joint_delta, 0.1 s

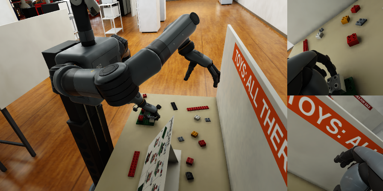R joints 94 42 -63 95 -114 91 -109, 537 51 1238, 0 0 -100, 100 0 0, 96, tips 17 -13 122, 29 106 123, 6 107 125, -18 107 121. L joints -30 59 -57 120 -42 -60 111, 227 235 785, 0 -1 -100, -93 -38 0, 15, tips 17 -25 108, 26 -66 109, 6 -45 64, -13 -42 57. Torso joints 766. Base. Camera 590 -631 1606, -36 76 -55, 92 37 -9

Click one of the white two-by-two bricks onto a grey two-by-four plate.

L504489497481492502504485t503485494i499517491m500500500r500501501 B500500500
